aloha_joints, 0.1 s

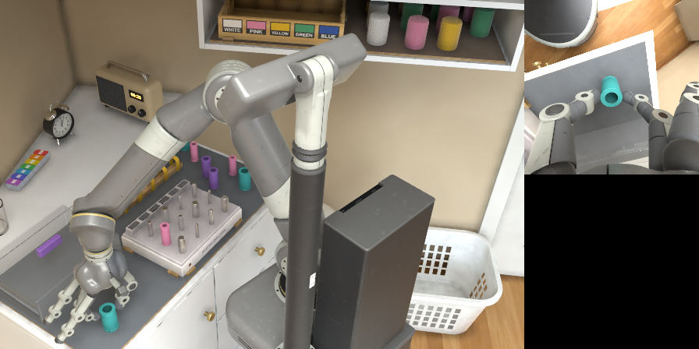R joints -15 22 35 120 -29 46 -36, 386 338 875, 0 6 -100, 9 99 6, 35, tips 0 -31 176, 30 122 159, 0 28 178, -30 125 157. Torso joints 683. Base. Camera -505 680 1986, 57 -53 -62, -68 -74 1
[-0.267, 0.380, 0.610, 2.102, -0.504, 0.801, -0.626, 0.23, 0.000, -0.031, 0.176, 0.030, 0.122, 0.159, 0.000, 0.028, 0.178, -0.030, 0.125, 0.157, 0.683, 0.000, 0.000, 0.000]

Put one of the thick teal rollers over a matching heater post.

[-0.266, 0.378, 0.610, 2.108, -0.502, 0.795, -0.625, 0.13, 0.000, -0.027, 0.175, 0.030, 0.123, 0.158, 0.000, 0.020, 0.176, -0.030, 0.122, 0.159, 0.683, 0.000, 0.000, 0.000]
